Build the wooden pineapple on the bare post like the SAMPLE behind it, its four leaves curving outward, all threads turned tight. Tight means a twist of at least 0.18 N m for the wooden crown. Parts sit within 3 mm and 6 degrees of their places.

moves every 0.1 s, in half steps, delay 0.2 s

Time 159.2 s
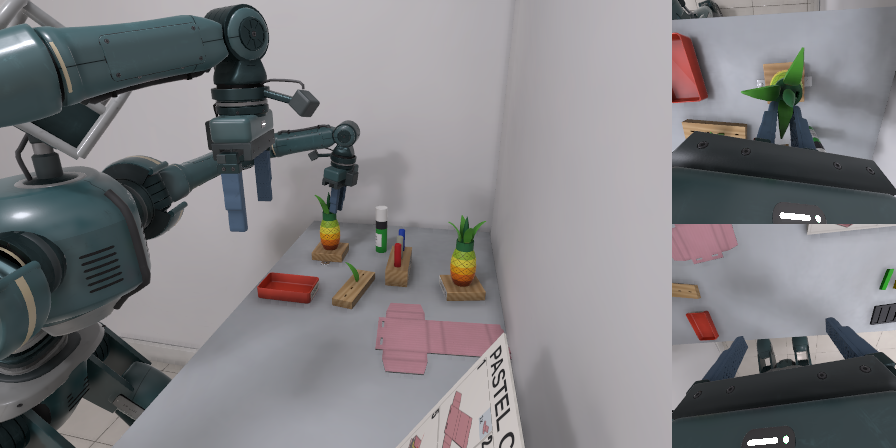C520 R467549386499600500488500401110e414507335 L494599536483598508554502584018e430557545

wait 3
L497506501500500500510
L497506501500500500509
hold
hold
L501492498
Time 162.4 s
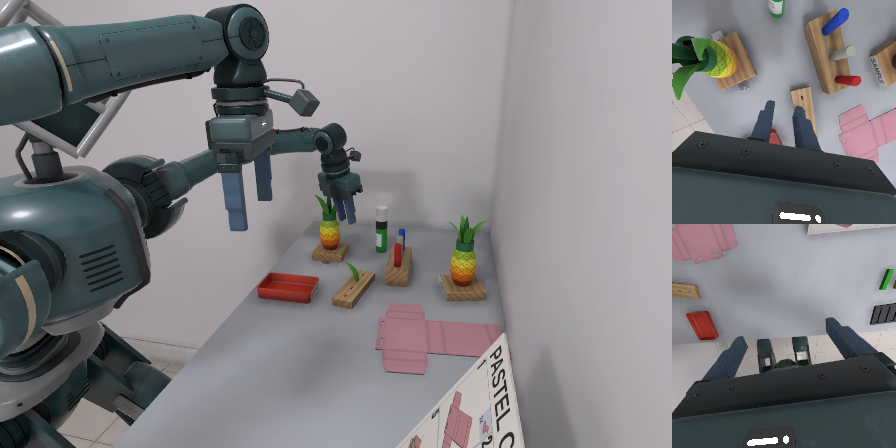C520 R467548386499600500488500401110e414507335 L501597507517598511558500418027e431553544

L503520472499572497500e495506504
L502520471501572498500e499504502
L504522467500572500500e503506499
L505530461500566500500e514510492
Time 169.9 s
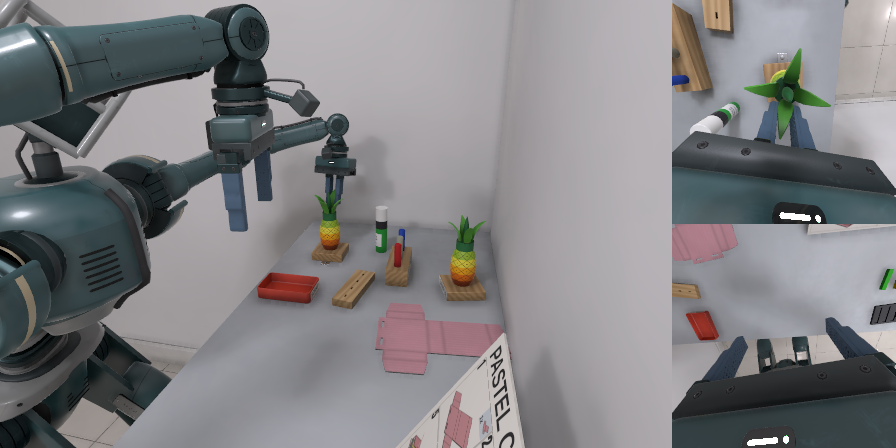C520 R467548386499600500488500401110e414507335 L492596543490598484416500554017e424558549

L500522500
L500526500
L501528503
L501524503
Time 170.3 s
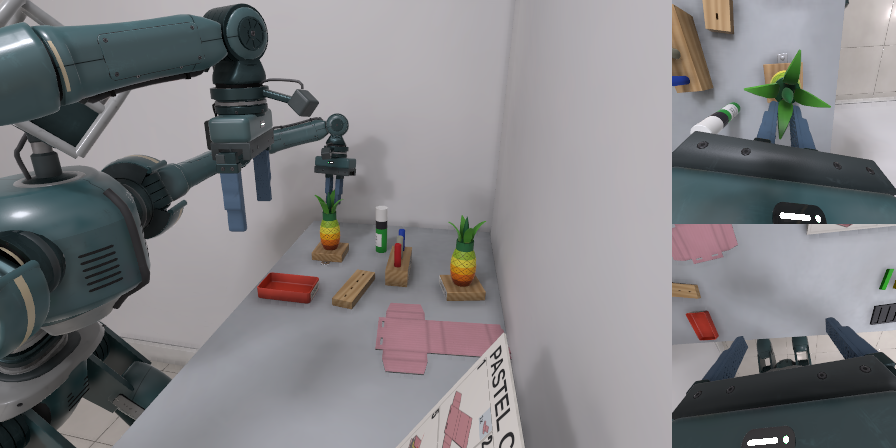C520 R467548386499600500488500401110e414507335 L492596543490598484416500554018e424558549

hold
hold
hold
hold
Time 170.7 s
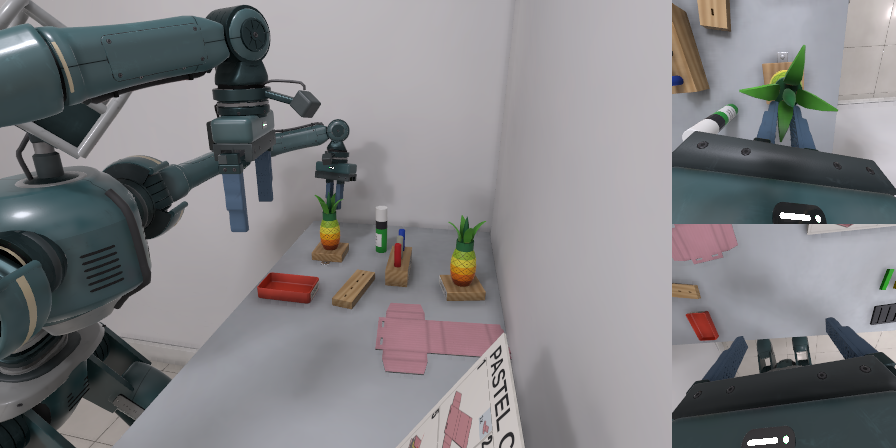C520 R467549386499600500488500401110e414507335 L492600543489598484416500554018e424559549

hold
hold
L500500500500500500510
L500500500500500500509
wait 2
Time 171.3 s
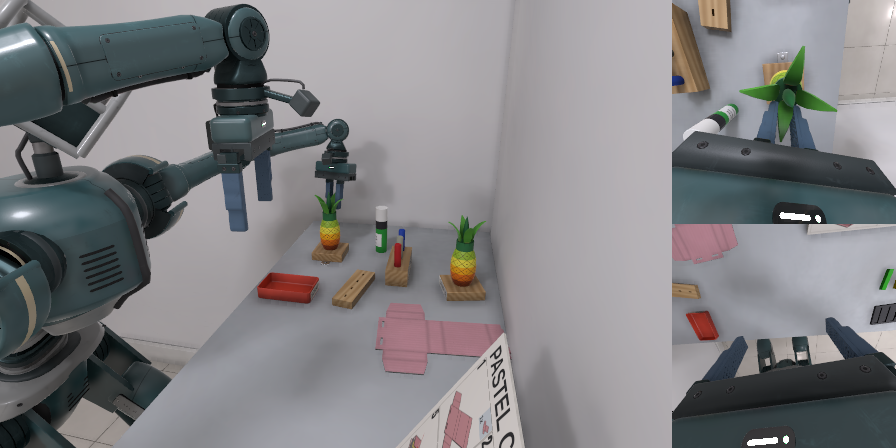C520 R467548386499600500488500401110e414507335 L492599543490598484416500554019e423559549

L500498500
L502488501
L502476504
L502460504
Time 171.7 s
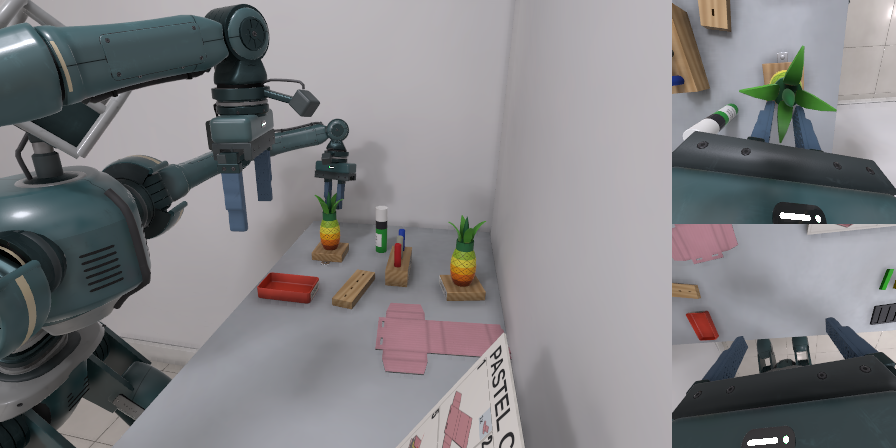C520 R467548386499600500488500401110e414507335 L492599543490598484416500554027e423559549

L502450504
L498448499
L488452488500500500507
L473448467e482484506
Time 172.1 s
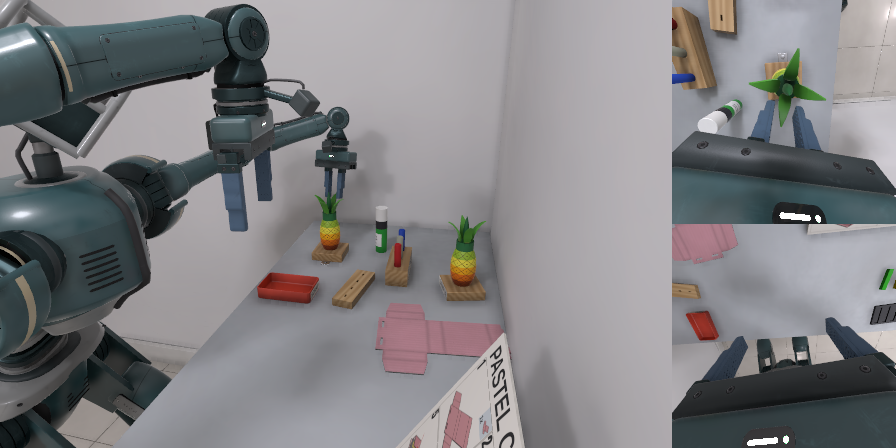C520 R467548386499600500488500401110e414507335 L493590544490598484416500554027e425557548

L457442448500500500514e468472511
L445438433e458462512
L439442427499500502511e456464511
L436446424e458464507
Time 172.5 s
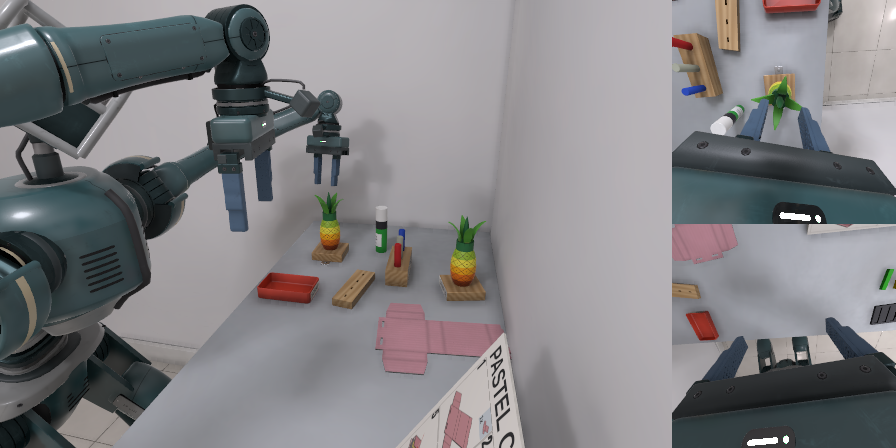C520 R467548386499600500488500401110e414507335 L486578536490598484416500554043e422553549

L435448425497500501507e465468504
L439452430e471472501
L449460441499500502500e479476499
L463472456e488480497
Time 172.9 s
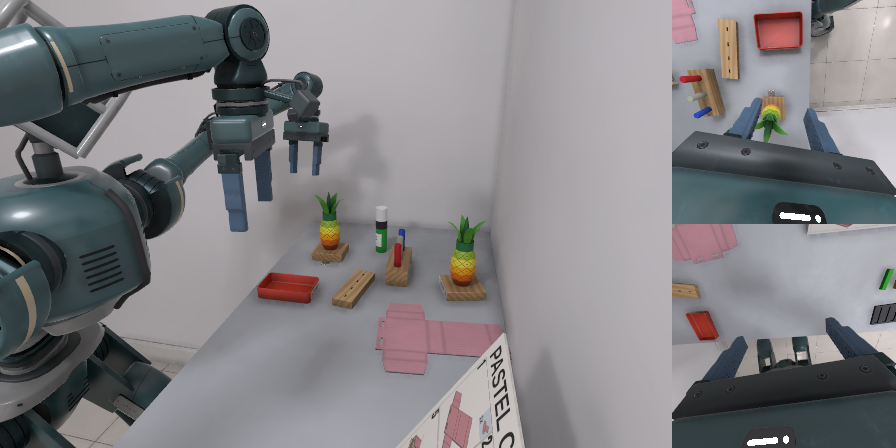C520 R467549386499600500488500401110e414507335 L472567521491598484416501554059e413545551

L477482472e492486498
L489492487
hold
hold
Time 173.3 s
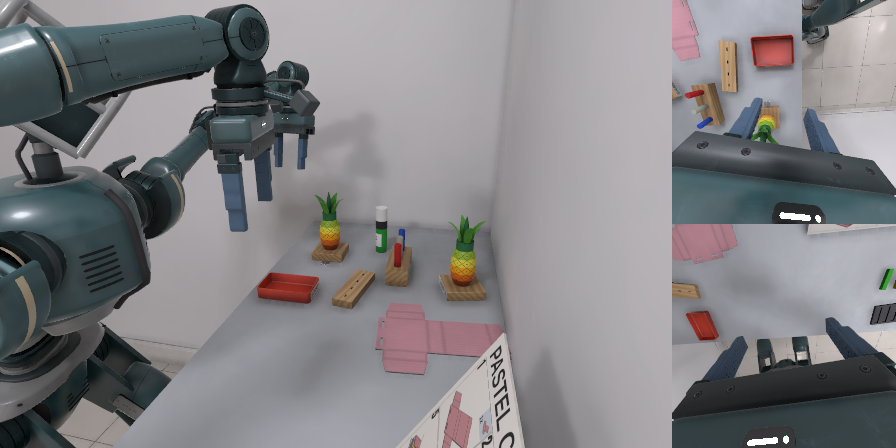C520 R467548386499600500488500401110e414507335 L465561513490598484415500553059e410541550

hold
hold
hold
hold
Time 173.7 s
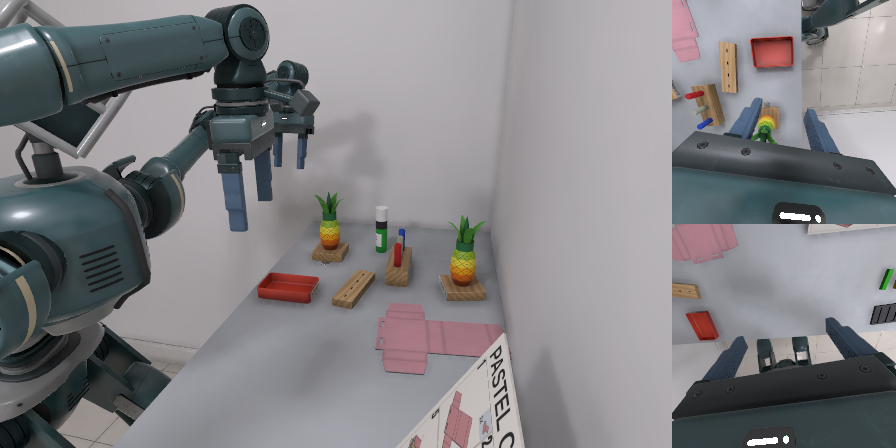C520 R467548386499600500488500401110e414507335 L465561513490598484415500553059e410541550

hold
hold
hold
hold
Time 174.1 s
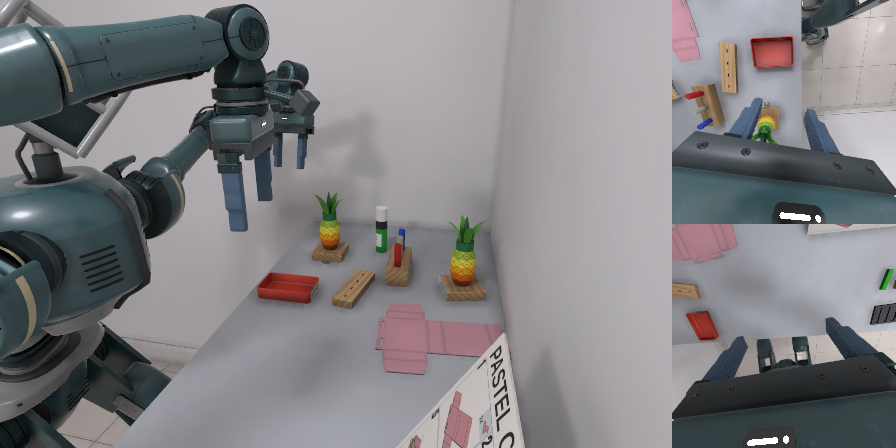C520 R467548386499600500488500401110e414507335 L465561513490598484415500553059e410541550

done
